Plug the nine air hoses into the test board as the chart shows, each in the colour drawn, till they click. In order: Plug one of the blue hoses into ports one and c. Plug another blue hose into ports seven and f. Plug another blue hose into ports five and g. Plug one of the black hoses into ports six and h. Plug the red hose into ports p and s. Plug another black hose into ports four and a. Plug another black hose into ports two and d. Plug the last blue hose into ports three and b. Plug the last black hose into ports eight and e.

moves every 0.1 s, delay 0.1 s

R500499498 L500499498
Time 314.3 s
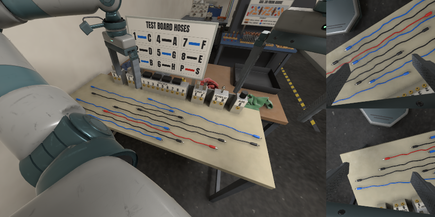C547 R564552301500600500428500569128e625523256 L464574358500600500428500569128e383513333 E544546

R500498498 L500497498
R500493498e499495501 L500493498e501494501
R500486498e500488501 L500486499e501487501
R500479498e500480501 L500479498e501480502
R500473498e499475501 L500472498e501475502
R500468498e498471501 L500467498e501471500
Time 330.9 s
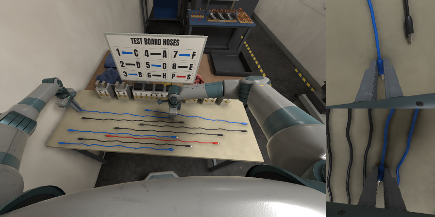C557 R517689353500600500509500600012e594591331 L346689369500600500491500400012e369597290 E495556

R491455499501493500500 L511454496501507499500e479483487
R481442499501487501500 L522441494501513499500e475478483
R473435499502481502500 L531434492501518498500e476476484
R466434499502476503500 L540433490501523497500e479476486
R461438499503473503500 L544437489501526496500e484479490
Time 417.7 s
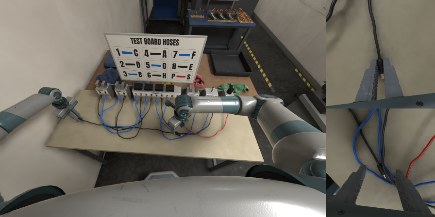C557 R522674324500600500574500568060e608604317 L356685346499600500472500404012e351591267 E495556

R483499503500479500500 L469497448500496500500
R483499503500478500500 L474499446
R483499504500478500500 L480499446500497499500
R483499505500478500500 L487498445500497499500
R483499504500479500500 L493498445499496499500
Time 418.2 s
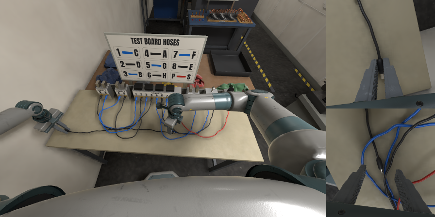C556 R515674326500600500548500588060e600602323 L344685324500600501477501403012e342582248 E495556

R484499503500480500500 L497498449499497500500
R486499502500482501500 L498498455499498500500
R490500502500487501500 L499498466500498500500
R494500501500491500500 L499499477
R497499500 L501499487
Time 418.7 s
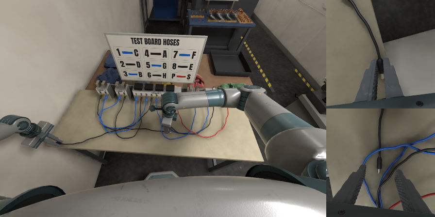C556 R508674328500600500523500597060e593600327 L342685305500600500481500402012e337570234 E495556

hold
hold
hold
hold
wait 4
R500505499500498501461
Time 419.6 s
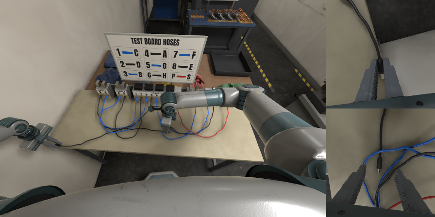C556 R508674328500600500520500598060e592600328 L342685303500600500482500402012e336569232 E495556

R499511499500496501500
R498523498500494500500
R498532498501494500500
R498535498
R500532499
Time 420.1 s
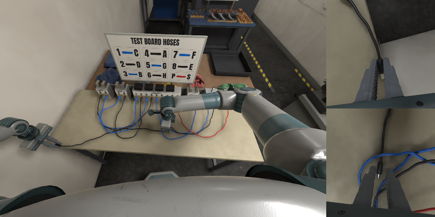C556 R507682328500600500514500599021e591603327 L342685303500600500482500402012e336569232 E495556

R501521499
R501511499
R501503498
hold
hold
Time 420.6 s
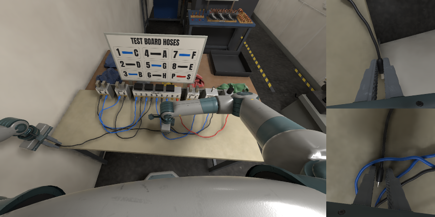C556 R506690327500600500513500599021e590607324 L342685303500600500482500402012e336569232 E495556

hold
R501499499500500500479
hold
hold
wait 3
R501497499 L501497498
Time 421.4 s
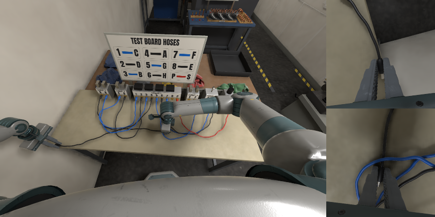C556 R506690327500600500513500599012e590607324 L342685303500600500482500402012e336569232 E495556

R501494499 L500494496
R501489499 L500489490
R501485499500498500500 L500484483
R501479497500495500500 L499480471
R501476495500491500500 L500477462
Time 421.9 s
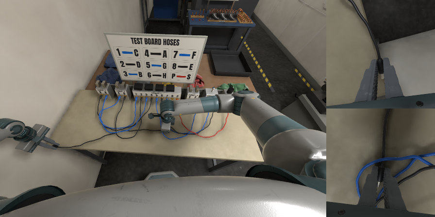C556 R506686327500600500512500599012e590606325 L342681299500600500482500402012e336565230 E495556

R501475493500486500500 L502474455
R500476492499482500500 L505474451
R501480491499480500500 L509474449
R500485491500480500500 L512477450e504456480
R501491491500482500500 L513480454e505463482
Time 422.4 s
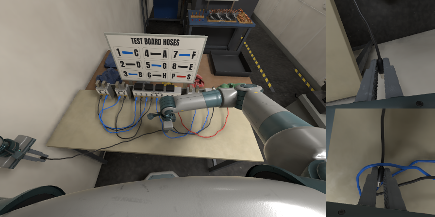C556 R506676325500600500488500599012e591600329 L343671279499600501482500402012e335545221 E495556

R500495493500485500500 L513485460
R501497495499490500500 L509490470
R500499496500494500500 L507494480
R501499498500497500500 L504497490
hold
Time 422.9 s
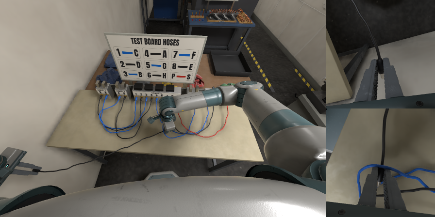C556 R506675323500600500471500596012e590597330 L347666266500600500482500402012e337531215 E495556

hold
L501499498
hold
hold
hold
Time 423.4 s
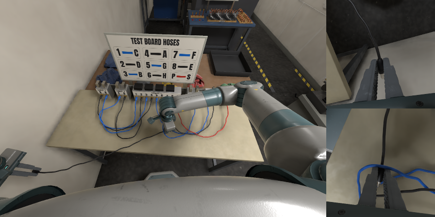C556 R506675322500600500470500595012e590597330 L348666265500600500482500402012e337531214 E495556

hold
R501493499 L501493499
R501485500 L501485501
R501474503 L502473509
R502468507 L504467521
